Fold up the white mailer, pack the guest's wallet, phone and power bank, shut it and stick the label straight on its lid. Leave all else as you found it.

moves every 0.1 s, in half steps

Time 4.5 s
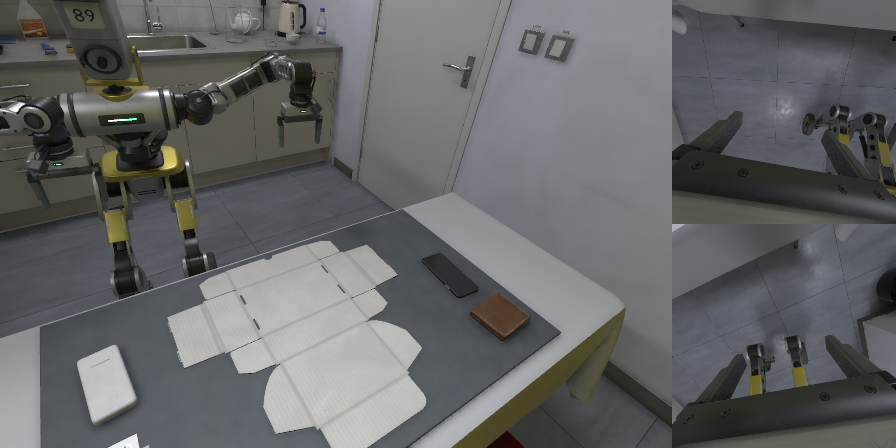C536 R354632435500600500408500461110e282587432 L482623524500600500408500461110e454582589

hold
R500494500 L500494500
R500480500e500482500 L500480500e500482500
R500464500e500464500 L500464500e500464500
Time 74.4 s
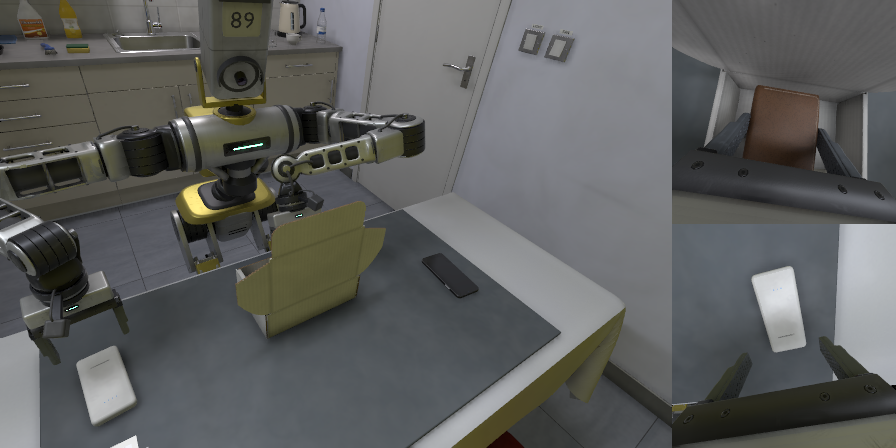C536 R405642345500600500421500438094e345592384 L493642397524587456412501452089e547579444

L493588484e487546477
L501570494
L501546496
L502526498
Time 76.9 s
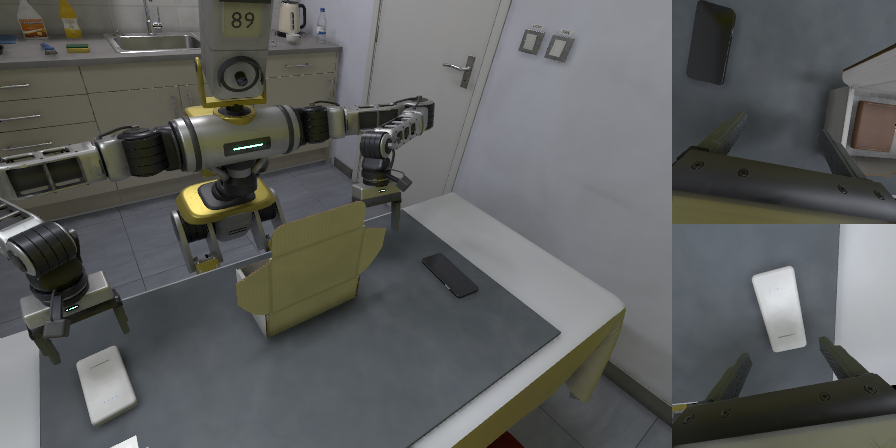C536 R405642345500600500421500438094e345592384 L541635427512596476411500455099e568584502

L618512530519500508500
L621514510517502508500
L619516491517502506500
L615516472517502506500e506490452
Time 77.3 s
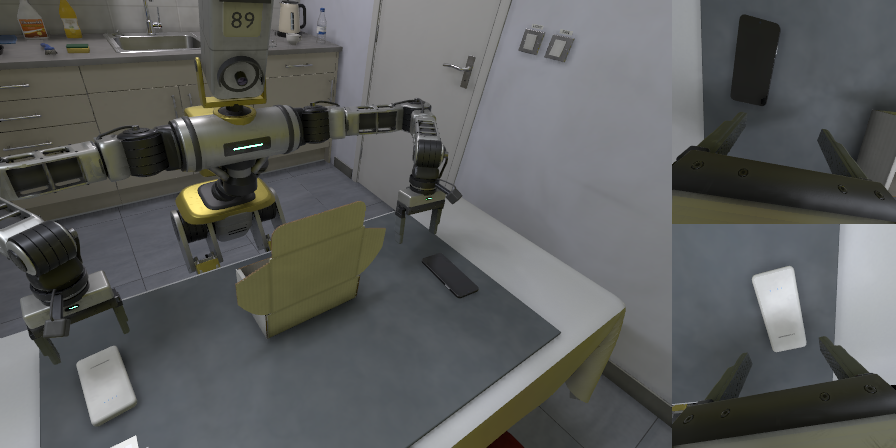C536 R405642345500600500421500438094e345592384 L566639428505599489411500455099e567588508

L609518461515502505500
L595514459513502505500
L575514465511502505500
L551508474508502502500
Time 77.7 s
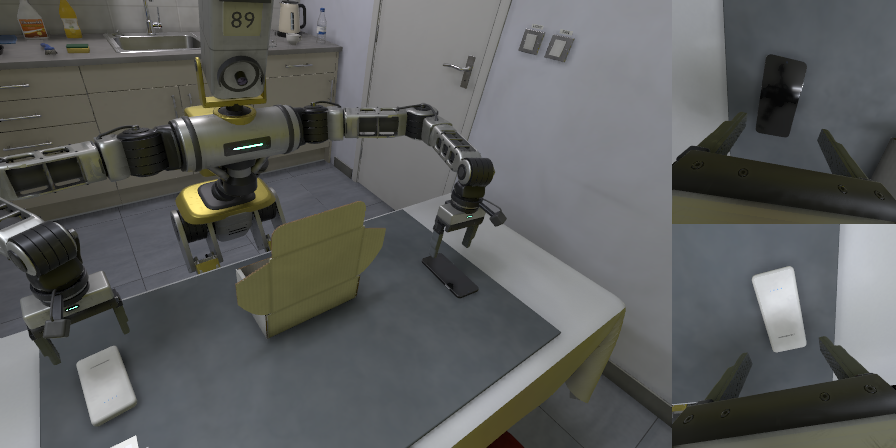C536 R405642345500600500421500438094e345592385 L585642421500600498410499456099e568586493

L528506484506500499500
hold
hold
hold
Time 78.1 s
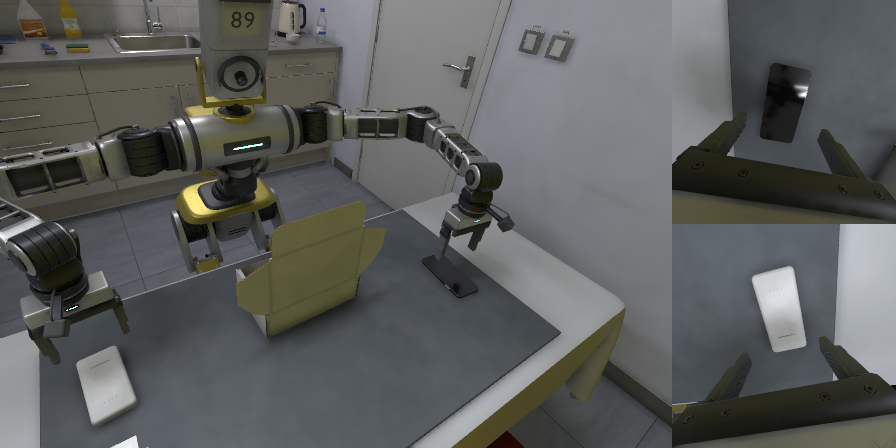C536 R405642345500600500421500438094e345592384 L588642419500600500410500456099e568586489

L500498498
hold
L500502498
R503506495 L500510500
R509516488 L502522500
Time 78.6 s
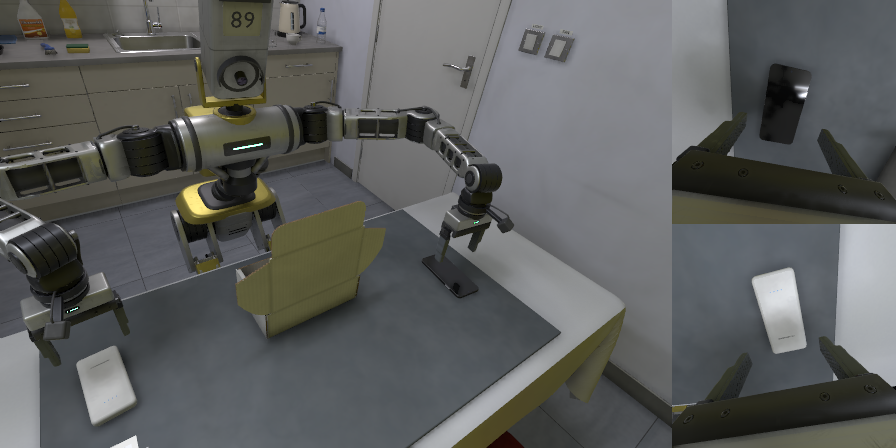C536 R406643344500600500421500438094e346592384 L588644419500600500410500456099e568587489

R516536475 L502546500500498500500
R522554464 L502566498500496500500
R519564467 L502570498
R513566480 L502560500500498500500
